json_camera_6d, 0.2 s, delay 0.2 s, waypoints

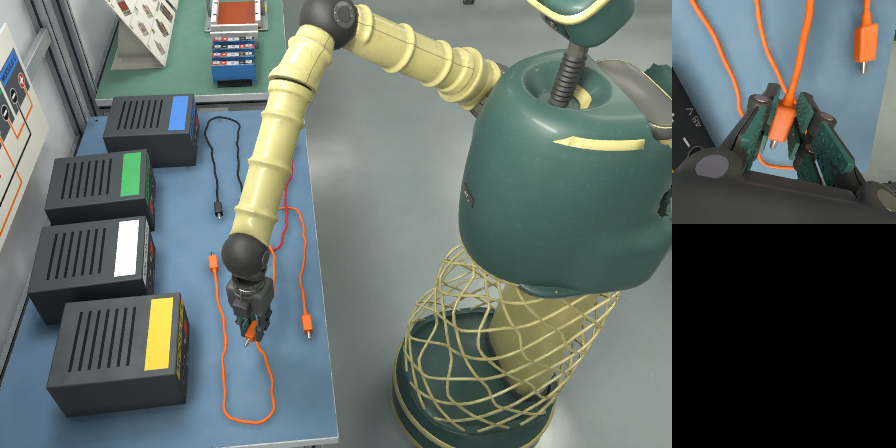R -172 216 1226, -2 70 72, 94 26 -22, 20. Camera 1978, 2 -69 -72
{"arm": {"position": [-0.172, 0.216, 1.226], "rotation": [0.334, -0.670, 0.664, 0.942, 0.255, -0.216], "gripper": 0.020}}

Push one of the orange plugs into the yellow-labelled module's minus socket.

{"arm": {"position": [-0.192, 0.237, 1.205], "rotation": [0.596, -0.561, 0.575, 0.803, 0.441, -0.401], "gripper": 0.000}}
